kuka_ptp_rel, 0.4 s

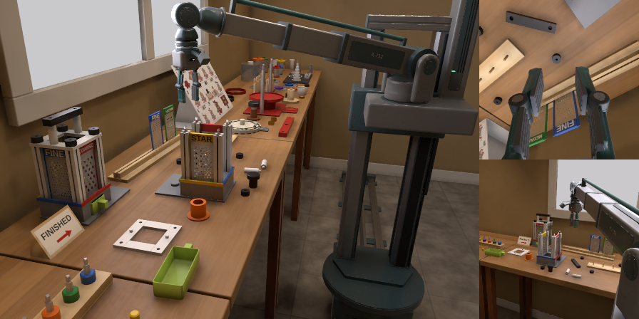R joints 58 101 173 173 0 -101 -111, 475 -666 245, 0 1 -100, 81 -59 0, 34. Torso joints 690. Base. Camera 1564 -239 508, -90 -22 -37, -24 97 2

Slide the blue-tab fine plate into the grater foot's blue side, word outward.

PTP_REL {A1 6.40, A2 -2.42, A3 21.9, A4 21.9, A5 -0.23, A6 2.56, A7 23.10}
